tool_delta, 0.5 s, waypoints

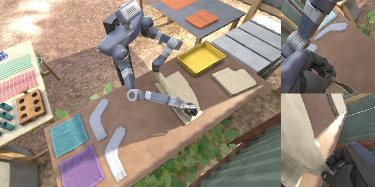R 277 1038 455, 23 90 -38, 84 1 54, 1, tips 17 44 122, 21 61 125, 4 59 125, -13 55 122, -28 57 109. L 44 923 823, -10 99 -6, 83 11 55, 0, tips 14 -51 120, 27 -56 125, 4 -61 126, -12 -54 122, -28 -54 109. Base. Camera 1959, -8 84 54, 100 9 0

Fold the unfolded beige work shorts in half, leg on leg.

R498494497499500501499t504530482i499478491m501491495l500500500 L501482495499500500500t506475484i493518492m501513494r500500500l500500500 B500500500
